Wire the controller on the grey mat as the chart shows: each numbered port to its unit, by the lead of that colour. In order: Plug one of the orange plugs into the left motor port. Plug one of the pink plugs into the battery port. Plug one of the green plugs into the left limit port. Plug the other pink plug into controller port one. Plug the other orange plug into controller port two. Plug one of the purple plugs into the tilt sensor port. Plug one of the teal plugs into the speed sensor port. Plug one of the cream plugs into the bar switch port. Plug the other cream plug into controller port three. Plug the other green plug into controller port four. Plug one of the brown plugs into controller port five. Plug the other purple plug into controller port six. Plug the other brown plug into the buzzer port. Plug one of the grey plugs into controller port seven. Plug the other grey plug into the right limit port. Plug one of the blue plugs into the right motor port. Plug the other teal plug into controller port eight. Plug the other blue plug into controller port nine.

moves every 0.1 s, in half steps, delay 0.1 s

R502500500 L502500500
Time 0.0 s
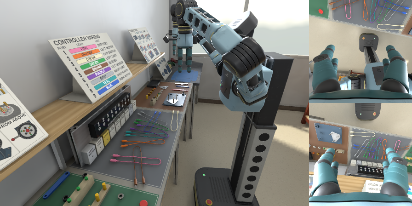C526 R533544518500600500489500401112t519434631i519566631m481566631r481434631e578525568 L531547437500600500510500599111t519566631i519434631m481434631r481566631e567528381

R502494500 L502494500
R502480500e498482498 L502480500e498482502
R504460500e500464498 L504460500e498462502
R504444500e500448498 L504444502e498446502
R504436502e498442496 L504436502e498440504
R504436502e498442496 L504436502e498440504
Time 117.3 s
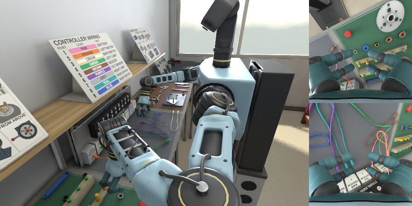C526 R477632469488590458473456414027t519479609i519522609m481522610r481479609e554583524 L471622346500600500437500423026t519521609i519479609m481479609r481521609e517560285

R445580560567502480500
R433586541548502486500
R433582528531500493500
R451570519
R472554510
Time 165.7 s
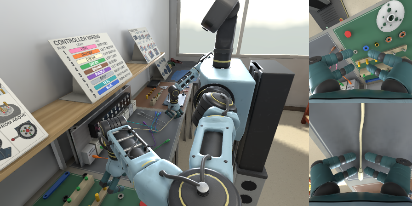C526 R531667525503600505414500552014t519485609i519515609m481515609r481485609e588563530 L471622347500600500437500423026t519521609i519479609m481479609r481521609e517561285

Rt500505500i500495500m500495500r500505500
Rt500505500i500495500m500495500r500505500
Rt500505500i500495500m500495500r500505500
Rt500504500i500495500m500501500r500500499
Rt500503498i500496497m500495496r500505496
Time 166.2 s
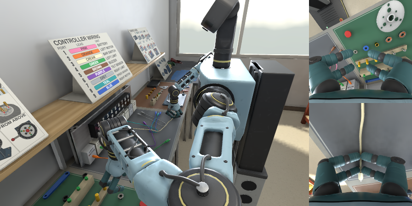C526 R531667525503600505414500552000t519493609i519508609m481509610r481491610e588563530 L471622347500600500437500423026t519521609i519479609m481479609r481521609e517561285

Ri500496496m500494496r500506496
hold
Ri500496497
hold
hold
R502486499
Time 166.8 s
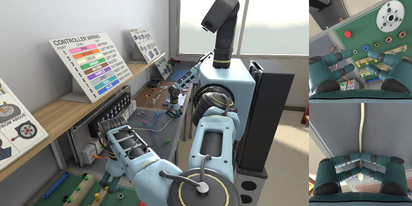C526 R531666525503600505414500552000t519494609i519507609m481508609r481493608e588563530 L471622346500600500437500423026t519521609i519479609m481479609r481521609e517561285

R502468499
R502438499
R499412496501498502500t500503498i500495497m500495497r500505497
R494386485496486501500m500494496r500506496e549470488
R485368469490474503500t500504497i500494496m500493496r500507496e548476486
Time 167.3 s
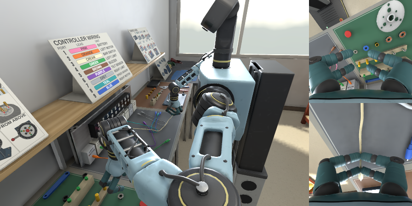C526 R531659525503600505414500551000t519494609i519507609m481508609r481493609e592560529 L471622347500600500437500423026t519521609i519479609m481479609r481521609e517561285

R472364448482462503500i500493495m500493495r500507495
R460368428475452507500t500505497m500492495r500508495
R452374414470446511500t500505496i500492494m500492494r500508494
R447380405465440517500m500491493r500509493
R441390399463436523500t500506496i500491494m500490493
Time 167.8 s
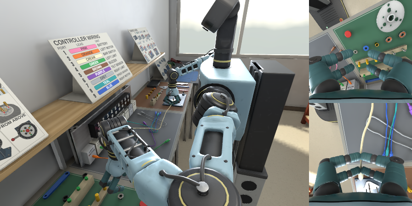C526 R525633514499600494404501529000t519494609i519507609m481508609r481493609e598556527 L471622347500600500437500423026t519521609i519479609m481479609r481521609e516561285

R437404392459432531500t500506495i500491493m500490492r500510492
R429428386459430537500i500490492m500489492
R423452379458430542500t500507495m500489491r500511491
R418474376459432545500i500489492m500488491r500512491
R415486375460434547500t500507494i500489491m500488490r500512490
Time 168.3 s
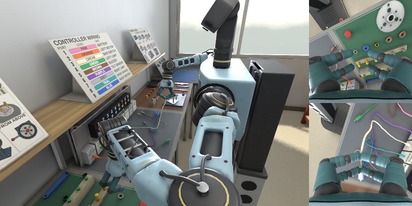C526 R511615493488594467403483485000t519495609i519506609m481507609r481493609e592558529 L471622347500600500437500423026t519521609i519479609m481479609r481521609e516561285

R414492377461436553500i500488490m500487489r500513489
R414496377462440555500t500508493
R412498378463446559500i500487489m500486488r500514488e407530502
R412504378466450560500t500509493
R406516388468454562500t500509492i500486488m500485487r500515487
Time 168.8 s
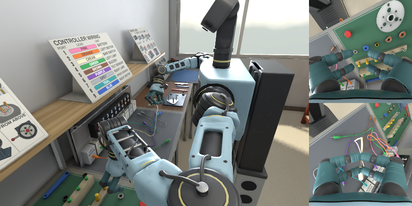C526 R493613468481575437429445456000t519495609i519506608m481507609r481493609e574563532 L471622347500600500437500423026t519521609i519479609m481479609r481521609e517561285

R403534399470458561500
R398560422471464559500i500486487m500484486r500516486
R391580442475470555500t500510492
R382582468481478547500
R378570488486486537500e406578430
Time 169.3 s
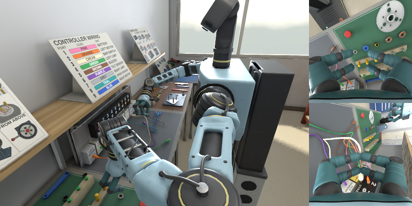C526 R473620449478552417470416455000t519495609i519506608m481507609r481493609e553576527 L471622346500600500437500423026t519521609i519479609m481479609r481521609e517561285

R381546506492494523500e411550432
R394526515e417526439
R415510517500502506500
R439504514
R464500511
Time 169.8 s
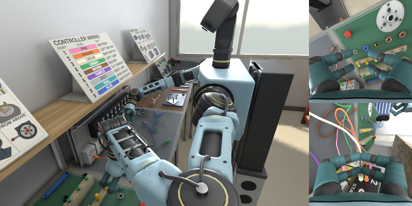C526 R451630449476542413488409460000t519495609i519506608m481507609r481493609e536587514 L470622346500600500437500423026t519521609i519479609m481479609r481521609e517561285

hold
hold
hold
hold
hold
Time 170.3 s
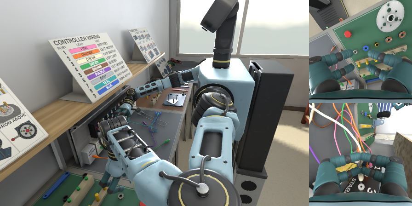C526 R446630450475542413488409459000t519495609i519506608m481507609r481493609e533587511 L471622346500600500437500423026t519521609i519479609m481479609r481521609e517561285

hold
hold
hold
R502498501
hold
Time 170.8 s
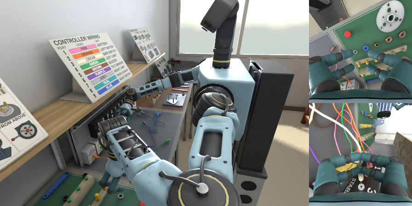C526 R446630450475543413488409459000t519495609i519506608m481507609r481493609e533587512 L471622346500600500437500423026t519521609i519479609m481479609r481521609e517561285

Ri500486488
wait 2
R503498503
R500496506
R499494511
R496494514
R495494510
R491498505
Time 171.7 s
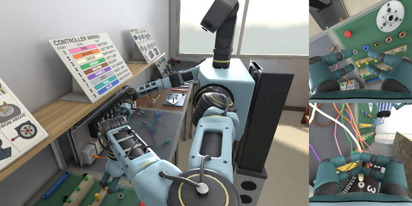C526 R445629452475543413488409459000t519495609i519506608m481507609r481493609e533587512 L471622346500600500437500423026t519521609i519479609m481479609r481521609e517561285

R489500499
R489500497
R490498503
R493496504
R492496509
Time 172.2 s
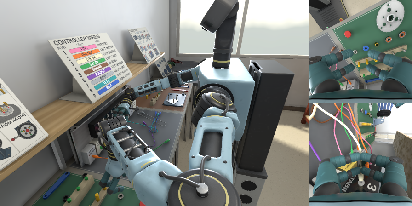C526 R443629452475542413488409459000t519495609i519506608m481507609r481493609e531587510 L470622346500600500437500423026t519521609i519479609m481479609r481521609e517561285

R490496509
R486496510
R484496509
R482496510
R479498508
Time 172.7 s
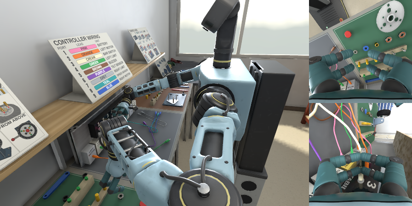C526 R442629453475542413488409459000t519495609i519506608m481507609r481493609e529587508 L471622346500600501437500423026t519521609i519479609m481479609r481521609e517561285

R478500509
R479500508
R478500509
R501500502
hold
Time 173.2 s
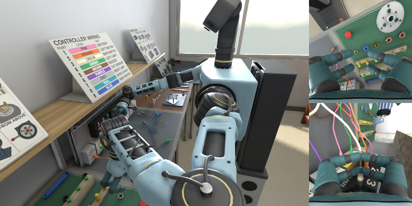C526 R440629453475542413488409459000t519495609i519506608m481507609r481493610e527587506 L472622346499600501437500423026t519521609i519479609m481479609r481521609e516561285

hold
hold
hold
hold
R501500502t500508493i500488490m500487488r500514487
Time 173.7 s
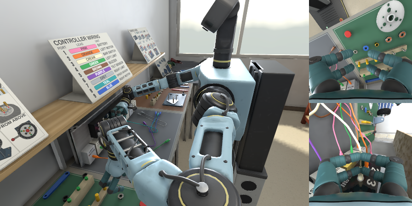C526 R440629453475542413488409459000t519495609i519506608m481507609r481493610e528587507 L471622346500600500437500423026t519521609i519479609m481479609r481521609e516561285

R505500503t500499497i500498496m500497494r500504494
R507498504t500491499i500511500m500509499r500491498
R513494509t500488500i500515501m500514500r500486499
R527490513t500487502i500514502m500515501r500485501
R544486514m500509501r500491501
R569486507m500503501
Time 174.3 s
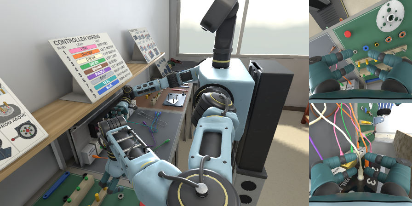C526 R441628454475543413488410459018t519483608i519517609m481518609r481482608e530587509 L470622346500600501437500423026t519521609i519479609m481479609r481521609e517561285

R594488493499500498500r500499500e573490558
R619490479499504490500e590482565
R635490469501510475500e594468564
R636492466507526446500e582446559
R628492466515542418500
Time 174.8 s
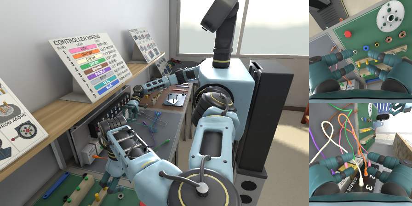C526 R459626453474544414483410459025t519479609i519521609m481521610r481478609e546584521 L471622346500600501437500423026t519521609i519479609m481479609r481521609e517561285

R612494471523558401500
R597498475528570398500
R584502479533578401500
R577506484537586408500
R571510487542592415500
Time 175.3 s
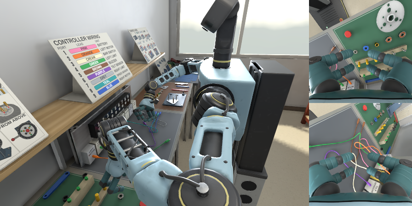C526 R482626447480570432422446468026t519479609i519521609m481521610r481478609e553569528 L471622346500600500437500423026t519521609i519479609m481479609r481521609e517561285

R570512490544598422500
R569516492549604431500e435468478
R569520494551608441500e424474468
R565532500553608453500e416486456
R557546504551604462500e417498452
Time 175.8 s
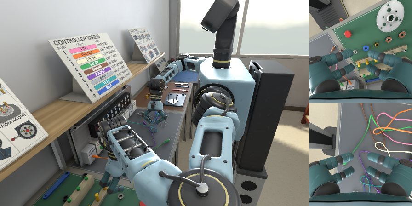C526 R496629446491594467403498523026t519479609i519521609m481521610r481478609e544562525 L471622346500600500437500423026t519521609i519479609m481479609r481521609e517561285

R545564505545586474500
R535582504535564483500
R522592504522538491500
R513594502512520497500
R507578502
